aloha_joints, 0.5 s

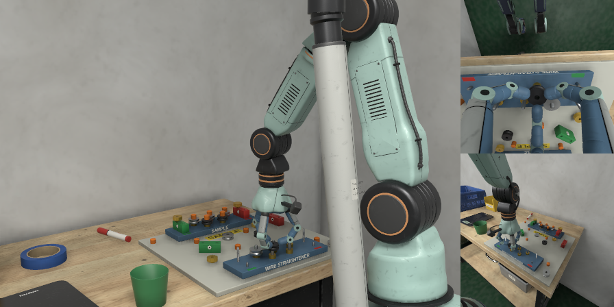R joints -13 1 138 -3 34 -42, 280 64 62, 0 0 -100, 54 84 0, 25, tips 0 -21 132, 18 10 132, -17 10 132. Torso joints 271. Base. Camera -599 803 509, 80 -57 -19, -58 -81 -2
[-0.219, 0.009, 2.410, -0.057, 0.590, -0.730, 0.18, 0.000, -0.021, 0.132, 0.018, 0.010, 0.132, -0.017, 0.010, 0.132, 0.271, 0.000, 0.000, 0.000]

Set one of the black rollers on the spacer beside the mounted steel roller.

[-0.218, 0.038, 2.420, -0.060, 0.552, -0.727, 0.08, 0.000, -0.011, 0.126, 0.004, 0.003, 0.122, -0.005, 0.001, 0.123, 0.271, 0.000, 0.000, 0.000]
